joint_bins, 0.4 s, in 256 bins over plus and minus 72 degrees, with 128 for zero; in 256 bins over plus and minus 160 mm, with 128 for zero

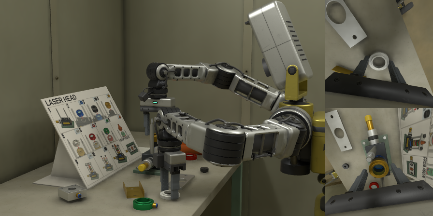R joints 116 3 -102 62 -63 93 -32, 492 12 125, 0 0 -100, 100 -2 0, 66. L joints 106 71 -99 123 97 -92 -85, 356 287 16, 0 0 -100, -69 72 0, 55. Torso joints 229. Base. Camera -50 1498 441, 33 -93 -14, -94 -33 0

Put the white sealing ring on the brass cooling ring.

132 126 127 124 132 130 126 154 132 127 132 126 133 122 128 104 128 128 128 128
